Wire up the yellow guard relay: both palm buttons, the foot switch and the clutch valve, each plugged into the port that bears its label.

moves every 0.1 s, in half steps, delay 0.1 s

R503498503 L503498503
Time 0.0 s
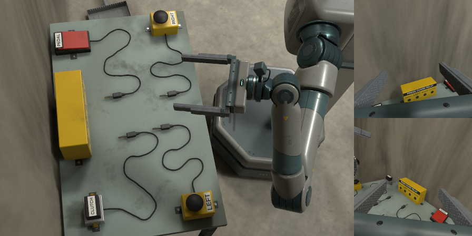C565 R520792509439515422421498562128e564822636 L520769396403519515514493599128e605824340

B500505503
B499516512
B499531523
B498545532
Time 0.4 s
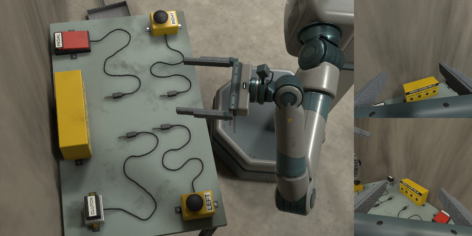C565 R520792503441515421420498560128e562822632 L522768390403519512511493599128e608824337

B497554537
L504502489 B496556540
B497553539
B497545533
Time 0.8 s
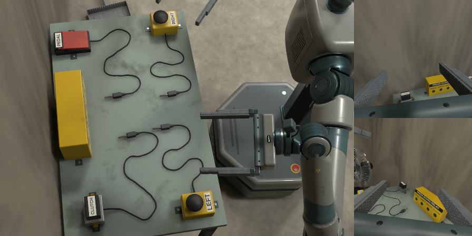C565 R521792462450516415413498550128e549821599 L536769349402519501500492600128e626824311

B498533524
B499519514
hold
hold
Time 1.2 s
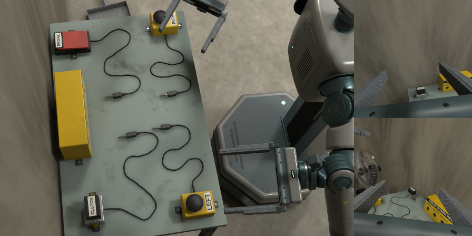C565 R524792441456516412411497545128e542822577 L546769330402519495494492600128e641823294

hold
hold
hold
hold
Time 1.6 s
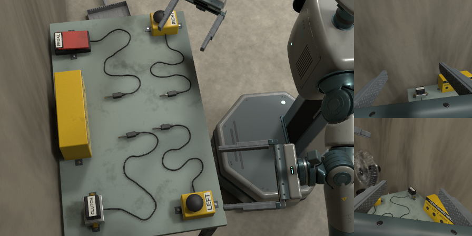C565 R523792443456515412411498545128e542822576 L545769332402519495494493600128e640824294

hold
hold
R501502501503502497500
R499508496505502493500
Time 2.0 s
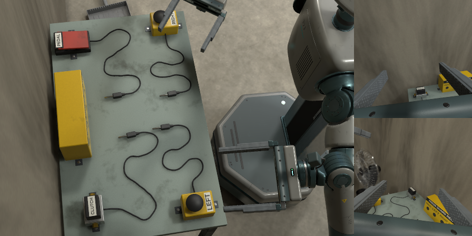C565 R523792443455516412411498545128e542822576 L546769332402519495494492600128e640824294

R497520487511504485500
R494532484517508477500
R494542478522510473500
R494548476525512470500
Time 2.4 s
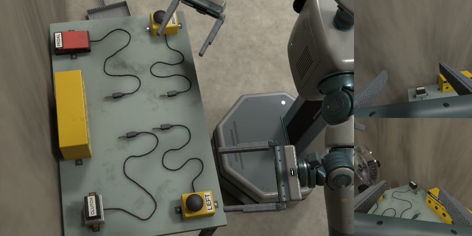C565 R522796440455526415412503548128e539818573 L546769331402519495494492600128e640824294

R496556474526514469500
R497560473528516468500
R502566472528518468500
R505570472526520469491
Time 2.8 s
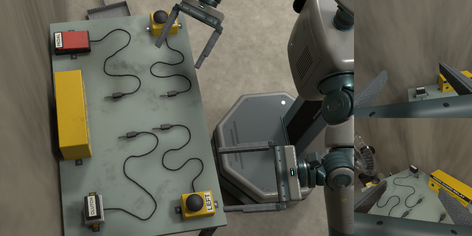C565 R521808434455550426419512557128e532810559 L546769331402519495494492600128e640824294

R506576471525522470500
R508582469524524473482
R511590467523526475500
R511598467523530477479
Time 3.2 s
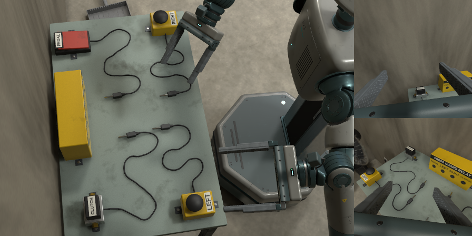C565 R522820429456565439428516568101e528807548 L546769331402519495494492600128e641824294

R511604464522532480500e481522391
R511608464522536486480
R509610465519536491500
R506610465516538497484
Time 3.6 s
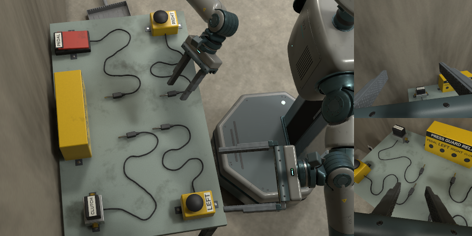C565 R523839422454578457445513583060e525809530 L546769331402519495494492600128e640824294

R502610469514540501500
R499606472512540505496e505516400
R494594476509536510500e509498407
R491580478509532513500e508482418
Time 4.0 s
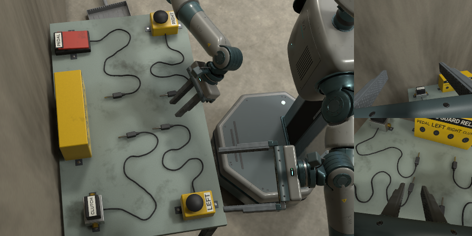C565 R523859417446581476466505594040e525815511 L545769331402519495494493600128e641824294

R492560485506524510500e508478434
R495540491504516507500e507482454
R496520498501508504500e504490478
Re502496490
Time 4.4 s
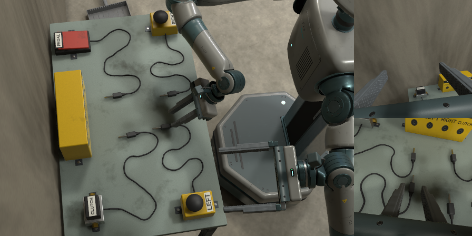C565 R521869414438578487480500598040e526812499 L546769331402519495494492600128e641823294

hold
hold
hold
hold
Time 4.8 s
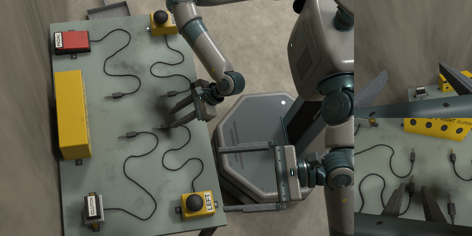C565 R521870414438577488480500598040e526812498 L546769331402519495494492600128e641823294

R503498503
R501502501
R499510501
R492524499500500500497
R486540496
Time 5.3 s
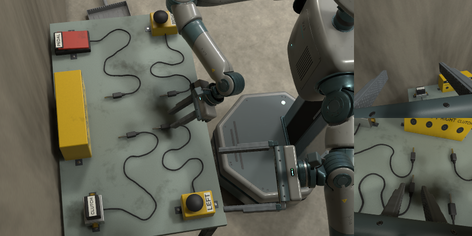C565 R521871413438577488480500598039e526812498 L546769331402519495494492600128e641823294

R483548496
R483546496
R487538498
R490528501
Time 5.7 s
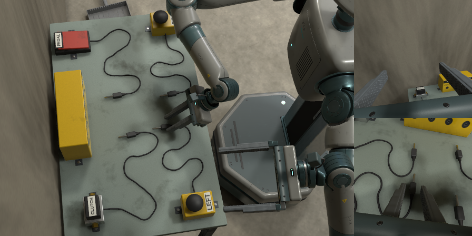C565 R518879412438578488480500598037e526816498 L545769331402519495494492600128e641823294

R494516502
hold
hold
hold
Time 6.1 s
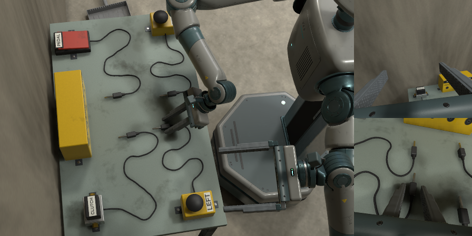C565 R517882412438577488480500598037e526819499 L546769331402519495494492600128e641823294

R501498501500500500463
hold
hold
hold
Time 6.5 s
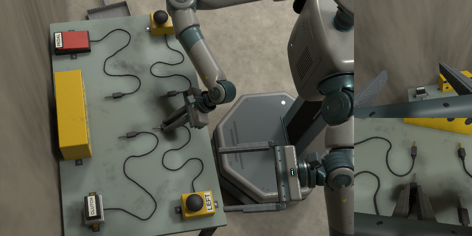C565 R517882412438578488480500598016e526819499 L546769331402519495494492600128e641824294

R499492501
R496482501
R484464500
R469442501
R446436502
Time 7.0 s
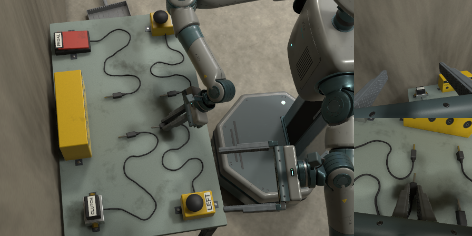C565 R515879412438578488480500598016e526817499 L546769331402519495494492600128e641824294

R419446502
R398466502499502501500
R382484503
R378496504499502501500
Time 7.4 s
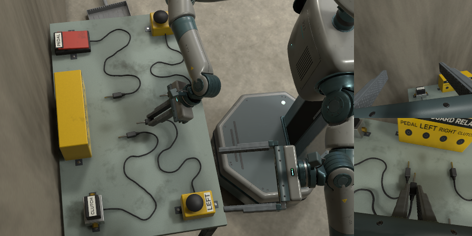C565 R500871412438578488481500598016e525811503 L546769331402519495494492600128e641824294

R375500504499502501500
R381500501
R390502499499502501500
R411502496
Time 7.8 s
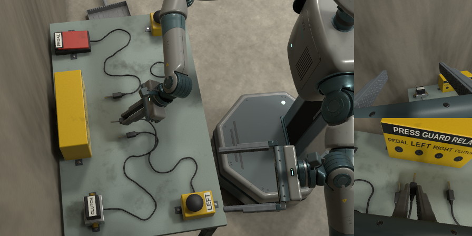C565 R479871412438578489482500598016e525810504 L546769331402519495494492600128e641824294

R437504495
R463502498
R484500500
hold
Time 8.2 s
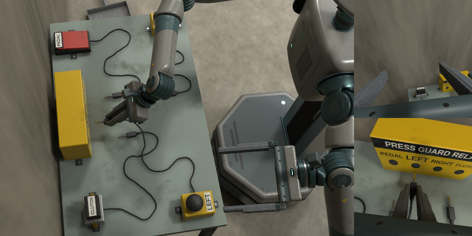C565 R468872411438578489483500599016e525811502 L545769331402519495494492600128e641824294

R500498503
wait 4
R504496502
hold
hold
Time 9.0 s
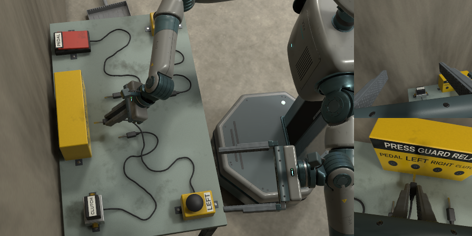C565 R467872411438578489483500599016e525812502 L546769331402519495494492600128e641824294

hold
R493498501
R483498499
R476498497
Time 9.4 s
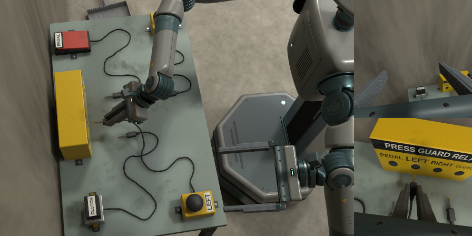C565 R467872411438578489483500599016e525812502 L546769331402519495494492600128e641824294

R473498497
R472498495500500500500
R470498497
R466496495
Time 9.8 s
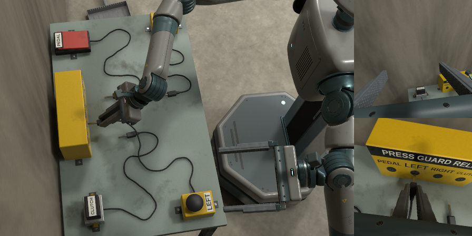C565 R462872410438578489483500599016e526812500 L546769331402519495494492600128e641824294

R462496496
R461496495
R462496496
R468498497 L499500501
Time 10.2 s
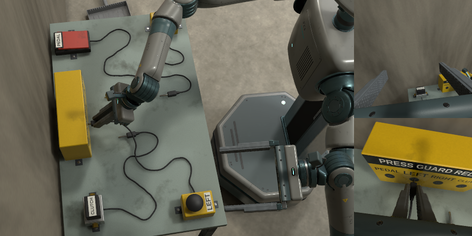C565 R457872409440579490483500599016e526812496 L546768332402519495494493600128e641823294

hold
R487498501
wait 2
R497498503
R505498503
